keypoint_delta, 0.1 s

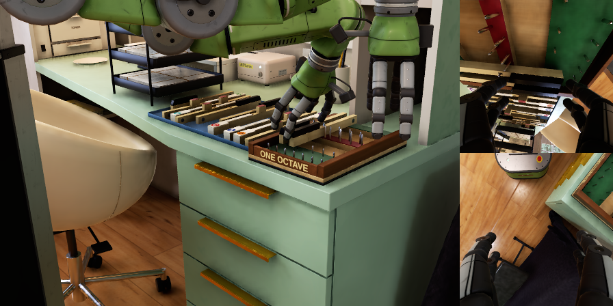R 232 231 765, 0 100 0, 19 0 98, 126, tips 18 -74 147, 18 74 147, -18 74 147, -18 -74 147. L 139 332 1078, -23 89 39, -73 11 -68, 96, tips 18 55 146, 18 -57 146, -18 -56 147, -18 56 146. Base. Camera 407, -1 35 94, 100 3 0

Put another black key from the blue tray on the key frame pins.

R500500500500500500500500500 L496478505503499504497500498t500500500i500500500m500500500r500501500 B500500500
